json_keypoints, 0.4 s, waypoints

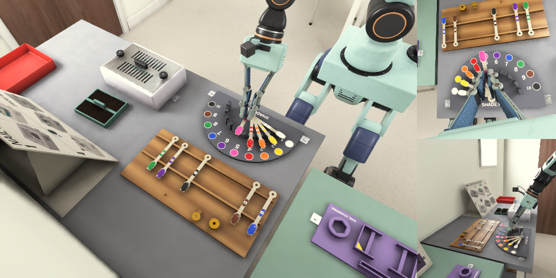R 419 -182 100, 46 8 -89, 18 -98 0, 8. Base. Camera 860 30 667, -45 -35 -82, -59 81 -3
{"arm": {"points": [363.6, -191.9, 206.1, 416.2, -168.7, 99.8, 421.1, -196.1, 99.9]}, "base": [0.0, 0.0, 0.000]}

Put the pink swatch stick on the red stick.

{"arm": {"points": [356.6, -193.8, 191.0, 408.9, -174.2, 84.3, 412.5, -193.9, 84.3]}, "base": [0.0, 0.2, -0.001]}
